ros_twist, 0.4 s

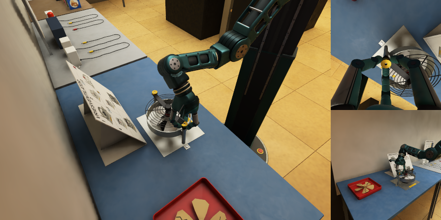R 519 -179 134, 0 0 -100, -21 -98 0, 22, tips 0 -19 154, 18 10 153, -16 9 154. Base. Camera 958 26 717, -58 -38 -72, -52 86 -4

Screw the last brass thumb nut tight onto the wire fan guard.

twist: {linear: {x: -0.002, y: -0.001, z: -0.001}, angular: {x: 0.00, y: 0.00, z: -2.05}}
gripper: {position: 0.005}
thumb: {thumb_x: 0.000, thumb_y: 0.018, thumb_z: -0.009}
index: {index_x: -0.021, index_y: -0.012, index_z: -0.011}
middle: {middle_x: 0.023, middle_y: -0.013, middle_z: -0.012}
cmd_vel: {linear: {x: 0.000, y: 0.000}, angular: {z: 0.000}}
